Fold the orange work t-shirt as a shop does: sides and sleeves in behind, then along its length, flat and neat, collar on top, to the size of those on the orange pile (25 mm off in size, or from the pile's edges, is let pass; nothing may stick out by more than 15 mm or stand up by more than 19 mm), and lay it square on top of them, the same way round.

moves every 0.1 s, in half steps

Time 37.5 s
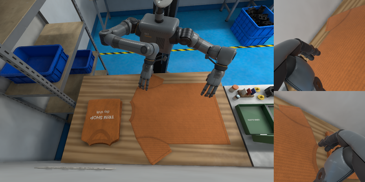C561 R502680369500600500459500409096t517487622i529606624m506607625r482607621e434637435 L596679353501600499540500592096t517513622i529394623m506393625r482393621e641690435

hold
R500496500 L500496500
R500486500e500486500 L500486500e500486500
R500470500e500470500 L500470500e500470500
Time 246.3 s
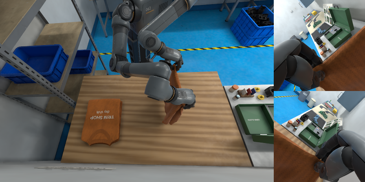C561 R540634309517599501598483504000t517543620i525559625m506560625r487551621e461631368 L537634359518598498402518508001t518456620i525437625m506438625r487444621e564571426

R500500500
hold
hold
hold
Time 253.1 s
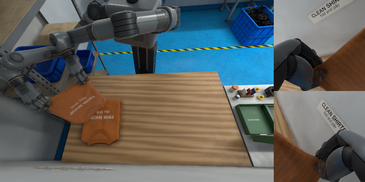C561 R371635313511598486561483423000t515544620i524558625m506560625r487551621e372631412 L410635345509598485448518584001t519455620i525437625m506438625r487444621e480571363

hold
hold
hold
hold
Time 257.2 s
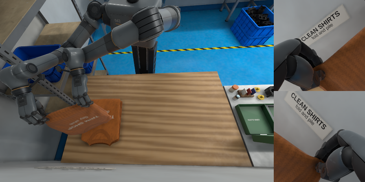C561 R377633292509596475531474409000t514544620i524557625m506560626r487551621e378632404 L424633310506596474480526594001t519455620i525438625m506438625r487445621e501564350

R510500469496514498500t508531483 L518498451497514500500r500502500
R510500469494512500500 L518500451496514498500
R511500471494512500500t508531482i498474487r500499500 L516500450494512500500
R511498471494512500500m500483492 L516500450496512501500
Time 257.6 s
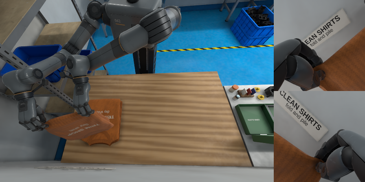C561 R379633285507595471522470407000t513545620i524557625m506560626r487550621e381633401 L428633299504596471489529595001t519455620i525438625m506438625r487446621e508564347

R510498472494512500500 L516500450496512501500
R511500471494512500500 L515500451494512500500e523500493
R513500472494512500500 L516500453494510500500e519500494
R511500474494510500500 L515498454494510500500e520504492
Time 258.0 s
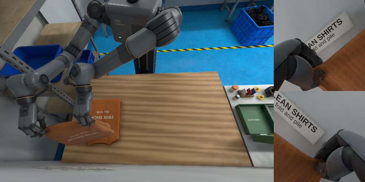C561 R382633279505594467514467407000t513545620i524556625m506560626r487550621e385633398 L431633288501594467497533594001t519455620i525438625m506438625r487446621e513565345

R510502475494510500500 L513500455496510501500e522508491
R510502475494510500500 L512502457494510503500e519508491
R510500475494510500500 L512502459493510501500
R508500476494508500500 L510500461494510500500
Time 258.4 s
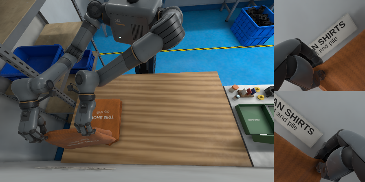C561 R383633274503593464507463407000t513545620i524556625m506560626r487550621e388633395 L433633279499593464504536593001t519455620i525438625m506438625r487446621e517567343

R509500478494508500500 L512502462496508501500m500514494
R509500481496508501500 L510500466496508501500i498527488
R508500482497506500500 L508500468496508501500
R508500485497506500500 L507500472496506501500
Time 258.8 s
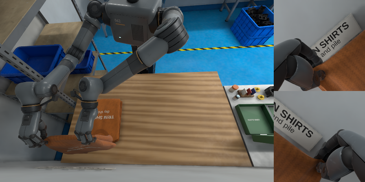C561 R385634268501592461502460408000t512545620i524556625m506560626r487550621e391632392 L435634270496592461510540591000t519455620i525438625m506439625r487446621e520569341

R506500486496504501500 L507502478497504500500
R503500492497502500500 L503500486
hold
hold
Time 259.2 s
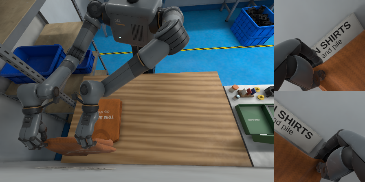C561 R386634266500591459500459409000t512545620i524556625m506560626r487550621e392632391 L436634267496591460511540591000t519455620i525438625m506439625r487446621e521570341

R500500503
R501500501 L501498501
hold
hold
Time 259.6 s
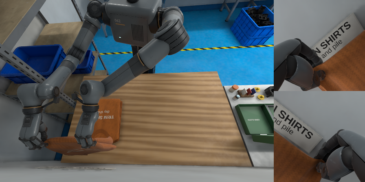C561 R386634267500591459500459409000t512545620i524556625m506560626r487550621e392632391 L436634268496591460511541591000t519455620i525438625m506439625r487446621e521570341

hold
R501498501
hold
hold
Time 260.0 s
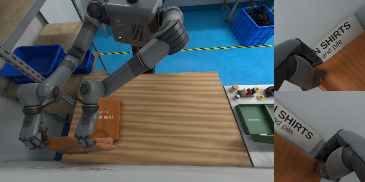C561 R386634267500591459500459409000t512545620i524556625m506560626r487550621e392632391 L436634268496591460511541591000t519455620i525438625m506439625r487446621e521570341

hold
hold
hold
hold
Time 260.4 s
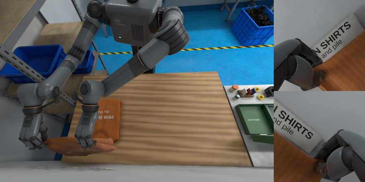C561 R386634267500591459500459409000t512545620i524556625m506560626r487550621e392632391 L436634267496591460511541591000t519455620i525438625m506439625r487446621e521570341

hold
hold
hold
hold
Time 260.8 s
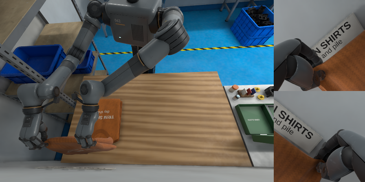C561 R386634267500591459500459409000t512545620i524556625m506560626r487550621e392632391 L436634268496591460511541591000t519455620i525438625m506439625r487446621e521570341

hold
hold
hold
hold
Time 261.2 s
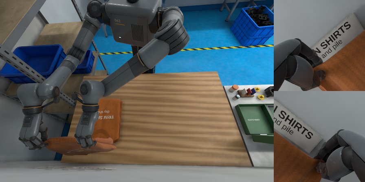C561 R386634267500591459500459409000t512545620i524556625m506560626r487550621e392632391 L436634268496591460511541591000t519455620i525438625m506439625r487446621e521570341

hold
hold
R501512507 L500512508499502501500e499498501
R499526514 L499526514
R498534518497500500500 L498532518497502503500
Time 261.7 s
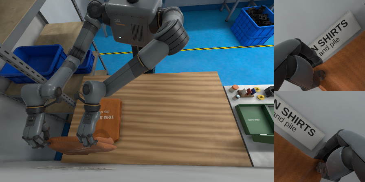C561 R386638268500591459500459409000t512545620i524556625m506560626r487550621e392635393 L436638269495591459511541590000t519455620i525438625m506439625r487446621e521570341

R498536521 L498534521
R500538524497500500500 L499538525499500501500
R502538528 L500538530497500500500
R501540534497500500500 L501540534497500500500e492512497
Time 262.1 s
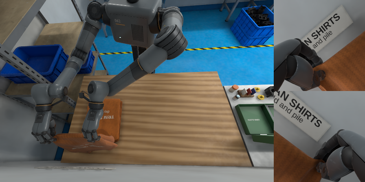C561 R386646274500590457500457410000t512545620i524556625m506560626r487550621e391642400 L435646275494590457511543589000t519455620i525438625m506439625r487446621e520574339

R498540537 L501540537497500500500e490510498
R498544540497500500500 L501542540497500500500e490514498
R498544542 L500544544
R499544547497500500500 L499546547499500501500
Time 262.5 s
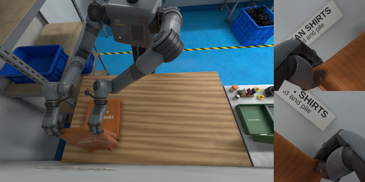C561 R385656283500589455500455411000t512545620i524556625m506560626r487550621e390651409 L435656284494589455511545589000t519455620i525438625m506439625r487446621e518577339

R501544548 L499544547496500501500
R501548551497500500500 L501546551e482522498
R499548552496500498500 L500546554497500500500e479518500
R499548555 L499548555497500500500
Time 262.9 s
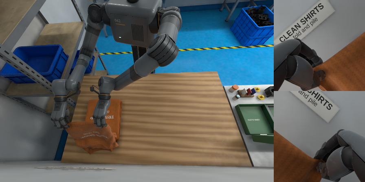C561 R385667294500588453500453412000t512545620i524556625m506560626r487550621e391658422 L435666295494588453511548587000t519455620i525438625m506439625r487446621e514582338

R499548555497500500500 L500550557497500500500
R499548552 L502548555497500500500
R500550554497500500500 L500550554497500500500
R499550552496500498500 L499548552496500501500e486558499
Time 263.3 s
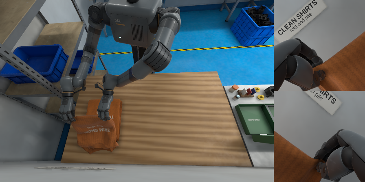C561 R385677306500587451500451413000t512545620i524556625m506561626r487550621e393664436 L435677307494587451511550586000t519455620i525438625m506439625r487446621e510590338

R499550552496500498500 L499548552
R499550552496500501500 L499550552496500501500
R501550551496500501500 L499550552496502501500e483558508
R499550550496500498500 L499548552496502501500e491566508
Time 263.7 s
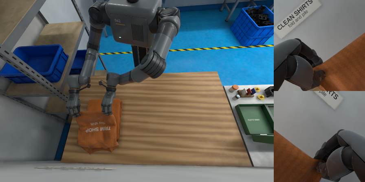C561 R385689317500585448500448415000t512545620i524556625m506561626r487550621e396667449 L435688318493585448511553584000t519455620i525438625m506439625r487446621e506603339

R498548548496500498500 L501548548496500501500
R499548547494500500500 L501546548496500501500
R501548548 L499546547496500501500
R499544547497500500500 L498544545496500501500e489560521
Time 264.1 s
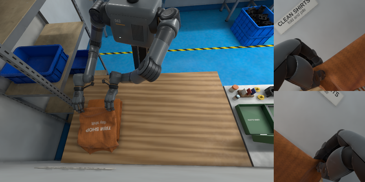C561 R385699327500584445500445416000t512545620i524556625m506561626r487550621e398667460 L434699328492583445510556582000t519455620i525438625m506439625r487446621e503615343

R500542544494500500500 L498542545496500501500e502572523
R500542541494500500500 L500538544496500501500e509572524
R500540538496500501500 L501536540496500501500e506566527
R501536537497500500500 L500536538496502501500e504560529
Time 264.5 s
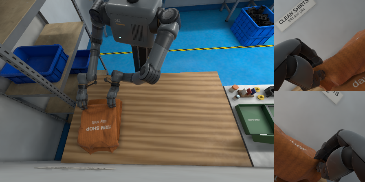C561 R385708336500581442500442419000t512545620i524556625m506561626r487550621e400666469 L435707337492581442510558581000t519455620i525438625m506439625r487446621e504631348

R500534535496500498500 L499534534496502501500e506556530
R499532534 L499530534496500501500e507552531
R499530531497500500500 L499528531496500501500e507548531
R502526526497500500500 L500526527e507544529
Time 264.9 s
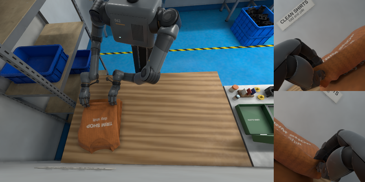C561 R385714343500580440500440420000t512545620i524556625m506561627r487550621e400664474 L434714344492579439510561579000t519455620i525438625m506439625r487446621e505642355

R502522523497500500500 L499522523499500501500e510538526
R499512514 L499512514e506524516
hold
R500502500
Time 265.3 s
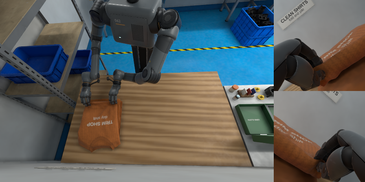C561 R385717346500579439500439421000t512545620i524556625m506561627r487550621e399664476 L434717347492579439509562578000t519455620i525437625m506439625r487446621e506647359

hold
hold
hold
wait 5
R500500503503500500500 L500500503503500497500
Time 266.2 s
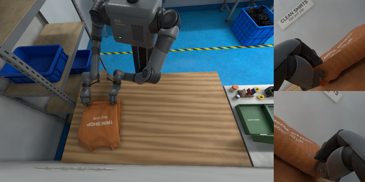C561 R385717346500579439500439421000t512545620i524556625m506561627r487550621e399664476 L434717347492579439510561578000t519455620i525437625m506439625r487446621e506647358

R500500506507500502500 L500502506506500497500e511506500
R500502508511500500500 L501502507510502499500e520510501
R501502510513502499500 L502502509513502499500
R501502510513502499500 L501502510514500498500
